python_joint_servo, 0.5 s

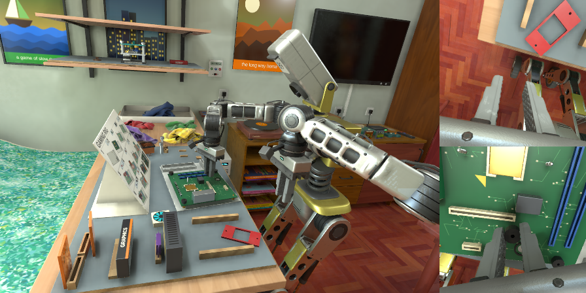R joints 86 28 -86 104 -93 93 -133, 411 -67 87, 0 0 -100, 49 -87 0, 18. L joints 112 80 -85 132 -69 107 -122, 288 299 207, 0 0 -100, 6 -100 0, 26. Torso joints 404. Base. Camera 614 822 558, -24 -90 -36, -97 23 8
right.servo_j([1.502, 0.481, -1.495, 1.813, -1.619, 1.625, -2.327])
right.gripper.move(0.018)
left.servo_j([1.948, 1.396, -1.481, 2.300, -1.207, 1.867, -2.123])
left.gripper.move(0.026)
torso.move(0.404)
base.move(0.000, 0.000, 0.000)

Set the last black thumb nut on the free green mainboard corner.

right.servo_j([1.501, 0.214, -1.520, 1.871, -1.626, 1.623, -2.687])
right.gripper.move(0.000)
left.servo_j([1.948, 1.395, -1.481, 2.300, -1.207, 1.866, -2.122])
left.gripper.move(0.025)
